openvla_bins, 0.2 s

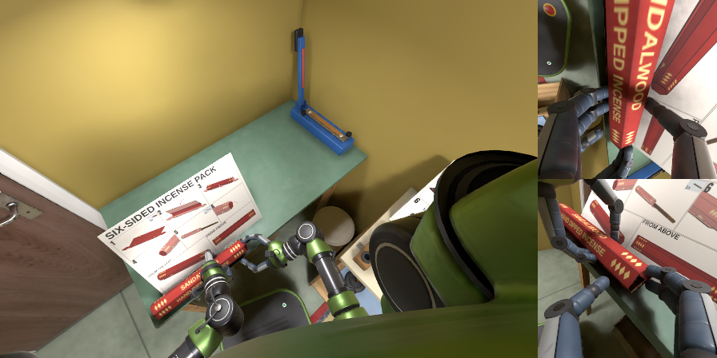R -80 253 792, -94 1 34, 7 -97 22, 49, tips 0 -34 145, 12 33 146, -12 32 147. L -168 287 767, -11 7 99, -56 -83 0, 43, tips 0 30 145, 12 -30 147, -12 -30 147. Base. Head -20 57. Camera 1661, 1 -53 -85

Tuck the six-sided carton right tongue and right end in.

127 128 125 124 125 130 100 128 128 128 128 128 128 128 128 128 128 128 128 128 128 128 57 128 128 128 128 128 128 128 128 128 128 128 128 128 128
